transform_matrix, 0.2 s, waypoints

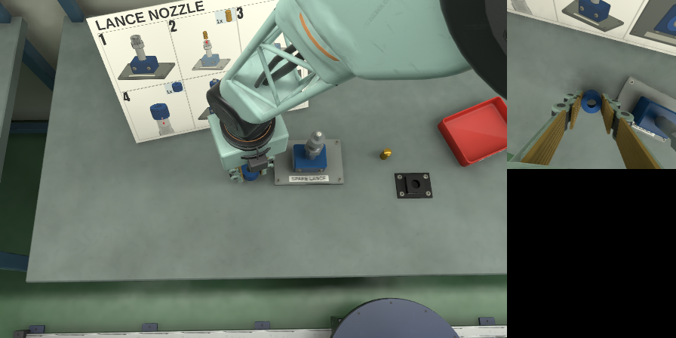R 539 472 43, 0 -1 -100, 30 -96 1, 40. Camera 276 473 894, 30 -1 -96, -3 -100 0
matrix: 0.955 0.295 -0.005 0.539 0.295 -0.955 -0.008 0.472 -0.007 0.006 -1.000 0.043; gripper: 0.040

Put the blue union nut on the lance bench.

matrix: 0.955 0.295 0.001 0.539 0.295 -0.955 -0.002 0.471 0.000 0.003 -1.000 0.030; gripper: 0.030
